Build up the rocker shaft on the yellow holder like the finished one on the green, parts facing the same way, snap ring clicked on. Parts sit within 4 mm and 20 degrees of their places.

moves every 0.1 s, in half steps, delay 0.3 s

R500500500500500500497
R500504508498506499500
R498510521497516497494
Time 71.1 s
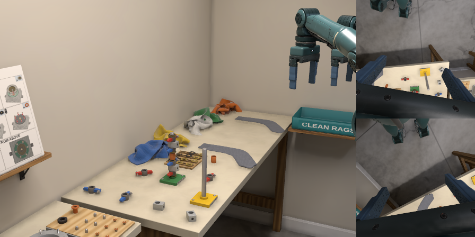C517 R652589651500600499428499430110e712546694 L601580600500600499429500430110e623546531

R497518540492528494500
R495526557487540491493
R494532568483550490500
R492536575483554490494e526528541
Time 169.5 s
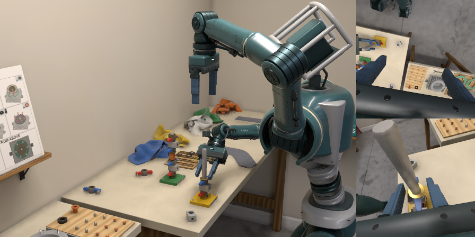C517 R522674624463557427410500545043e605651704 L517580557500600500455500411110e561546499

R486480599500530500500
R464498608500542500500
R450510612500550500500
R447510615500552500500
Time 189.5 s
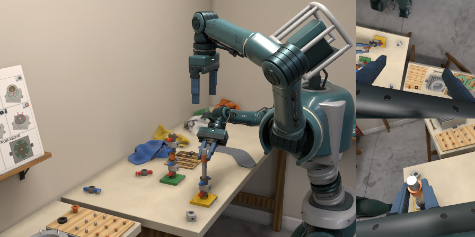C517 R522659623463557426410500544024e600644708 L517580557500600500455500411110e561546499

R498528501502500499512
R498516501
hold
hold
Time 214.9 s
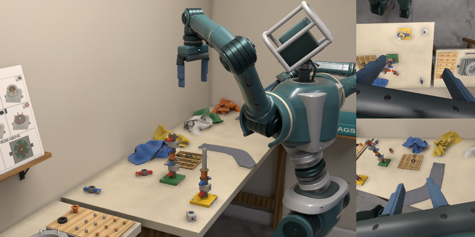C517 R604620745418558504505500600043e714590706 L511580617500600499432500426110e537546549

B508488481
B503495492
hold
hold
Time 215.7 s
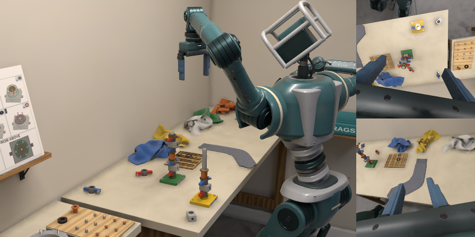C517 R617620756419558512514500599043e723590707 L512580637500600499426500433110e532546567

hold
L498500501500498500500
L491500498502492501500
L480500495506484500500
L467500493511474501500
L456500490515466500500
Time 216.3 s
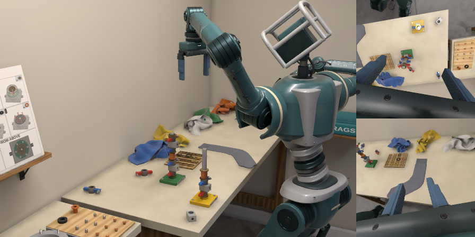C517 R617620756419558512514500599043e723590707 L512580637500600500427500432110e532546567

L446502486516458500500e487526475
L436504480518450499500e484532471
L425508477520440498500e483538469
L418514473524434495500e483542469
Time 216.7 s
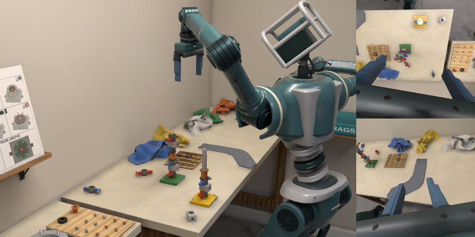C517 R617620756419558512514500599043e723590707 L505580635499600508442506419110e531550563

L410522467525428493500e483546468
L402530463526424489500e479550469
L397540460525418487500e475556472
L394552457524416483500e474562474
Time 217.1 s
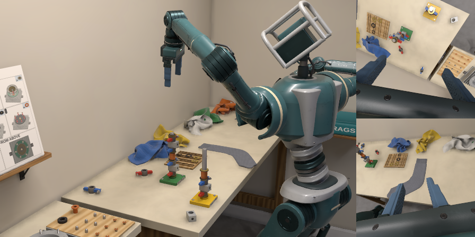C517 R617620756419558512514500599043e723590707 L489582630495597522483521404110e527558556

L394564457526414480500e473568477
L395578459525412476500e472570481
L398590462522410475500e470570490
L402602467522410473500e466572497
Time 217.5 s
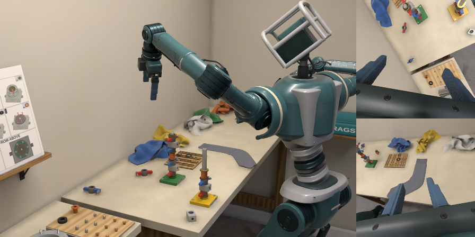C517 R617620756419557512514500599043e723590707 L467592621488593535543537417110e521571551

L408614476519414472500e466574503
L415622484517416472500e462570513
L424626494515418473500e462572519
L431628507513422473500e465568524
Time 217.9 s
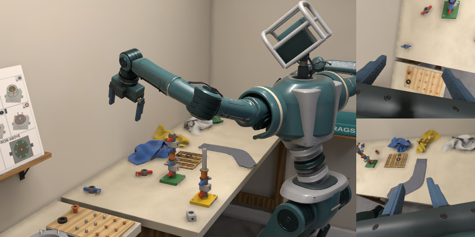C517 R617620756419557512514500599043e723590707 L446612613480590540589534468110e514587550

L441626519510426476500e464562533
L449624527507430479500e465560539
Re499498498 L458616535506436484500e467554545
L463606539505442488500e467544547
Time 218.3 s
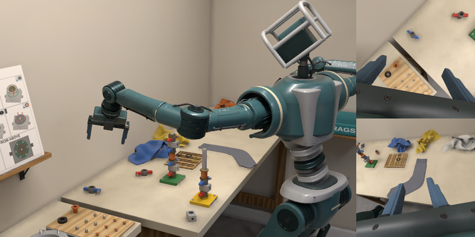C517 R617620756419557512514500599043e723590707 L430639612476590536595515526110e506601555

L468594548504446493500e470538550
L473582551503450495500e471534554
L476570555501456498500e476528555
L478560554502460501500e479520552
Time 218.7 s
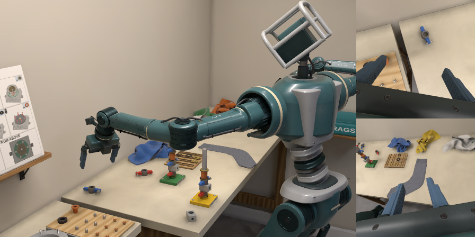C517 R617620756419557512514500599043e723590707 L421663620471592528575503566110e500612565

L480548553504466505500e481514549
L483536550504470507500e484514546
L484528548504476507500e487512543
L487522541504480507500e488508539
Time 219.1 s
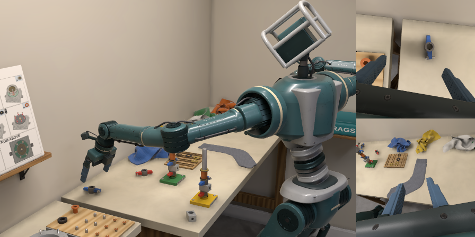C517 R617620756419558512514500599043e723590707 L416677631464591519551501586110e495616577

L488514539504482507500e491504534
L490508532504486507500e493502527
L493506527504490505500e492500525
L493506519503492503500
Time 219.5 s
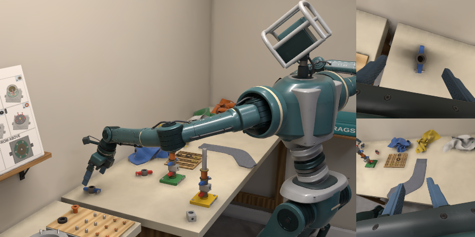C517 R617620756419558512514500599043e723590707 L413683641457589515535501594110e492618585

L495502512
L500500506
hold
L500500500501500502500
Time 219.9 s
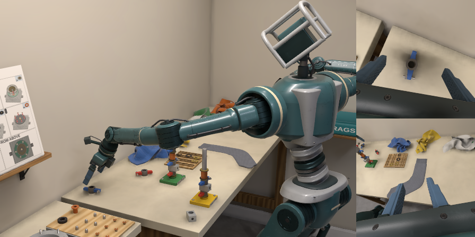C517 R617620756419558512514500599043e723590707 L411684646452587514528500596110e491619589

hold
L499502498500500500487
L499504498
L498508499500500500480
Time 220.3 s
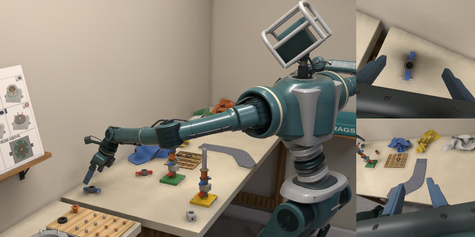C517 R617620756419558512514500599043e723590707 L411684646452586514528500596110e491619589

L496512499
L495514497500500500484
L495514495
L497514497500500500483
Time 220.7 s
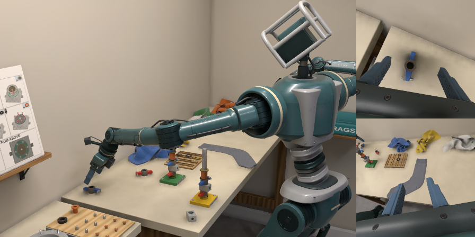C517 R617620756419558512514500599043e723590707 L411685646452587514528500596085e491619590

L497514497
L495514497500500500484
L495514497
L495516497500500500493
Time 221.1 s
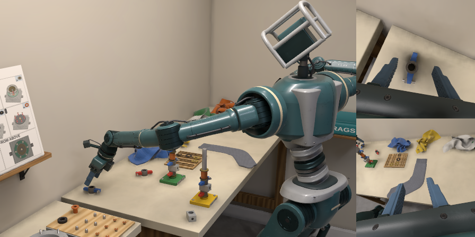C517 R617620756419558512514500599043e723590707 L410688645452587514528500596059e491621590

L497520497
L498524499
L500526500
L500526500
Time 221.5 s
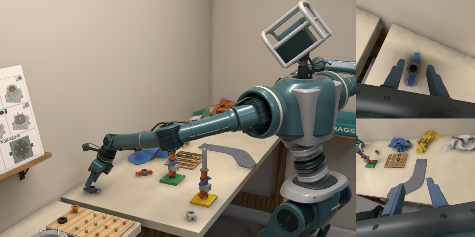C517 R617620756419558512514500599043e723590707 L409692644452587514528500596043e491622592

L499518498
hold
hold
L500500500500500500481
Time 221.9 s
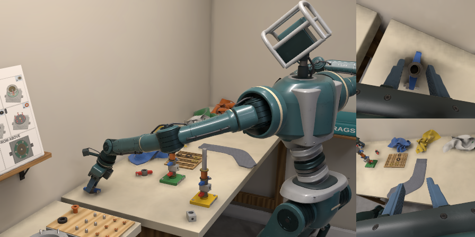C517 R617620756419558512514500599043e723590707 L409697644452587514528500596043e492624594

hold
hold
hold
hold
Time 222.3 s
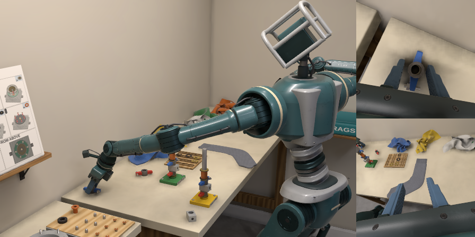C517 R617620756419558512514500599043e723590707 L409697644452587514528500596035e492624594

hold
L500496500
L500484500
L500470500
L500454500
L500448500
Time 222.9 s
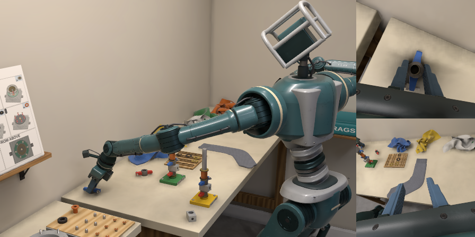C517 R617620756419558512514500599043e723590707 L409697644452587514528500596029e492624593

L500456500
L500472500
L500484500
hold
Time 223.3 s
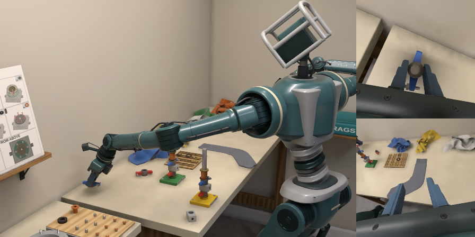C517 R617620756419558512514500599043e723590707 L409688644452587514528500596029e491620590

hold
hold
B499499501
B498495505
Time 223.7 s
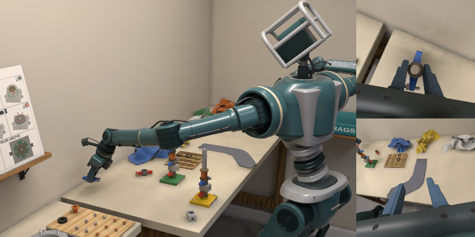C517 R617620756419558512514500599043e723590707 L409685644452587514528500596029e491619590

B496490510
B494485515
B492480519
B490475523
B489471526
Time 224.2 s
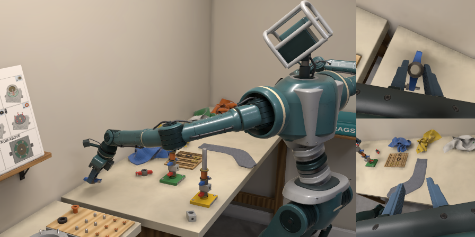C517 R617620757419558510512500599043e725590711 L412685640452587513525500597029e496619588

B488468529
B487466532
B486464535
B486462536
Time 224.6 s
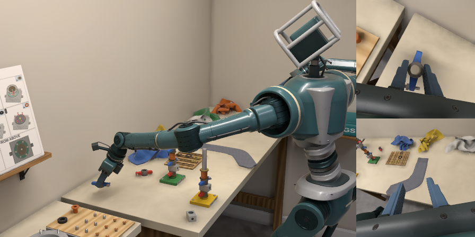C517 R620620761418558503504500600043e730590723 L424685629451587509518500598029e512619584

B486461536
B486462536
B486463536
B486464534
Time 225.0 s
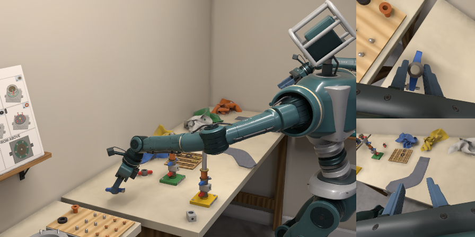C517 R622620768418558495494500600043e736590741 L441685616450587504508500600029e533619579

B487466532
B488469529
B490473525
B491477522
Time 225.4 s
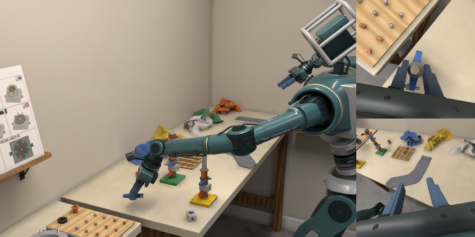C517 R624620774419558487484500599043e740590759 L460685604450587499498500600029e554619577

B493482518
B494486513
B496491509
hold
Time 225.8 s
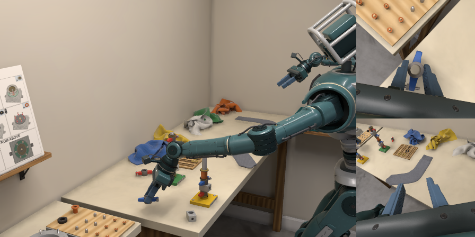C517 R625620778420557481477500597043e741590771 L472685598450587495491500600029e568619577

hold
hold
hold
hold
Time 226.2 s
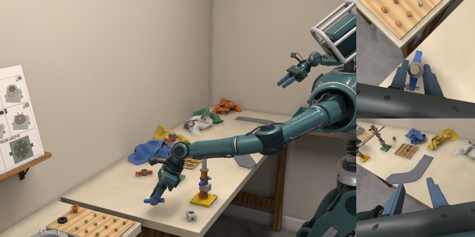C517 R625620778421558480476500597043e742590774 L475685596450587495489500599029e572619577

hold
hold
L508484508500492500500
L519464517500484500500
L532442526500472500500
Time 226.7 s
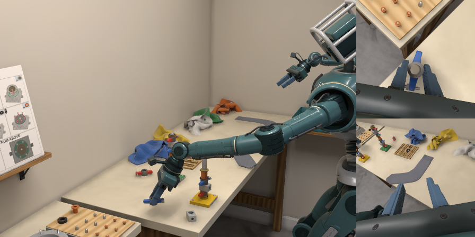C517 R625620778421558480476500597043e742590773 L475685596450587495489500599029e572619577

L543426534500464500500
L549414542500458500500
L554408545499454498500
L555406549499452498500
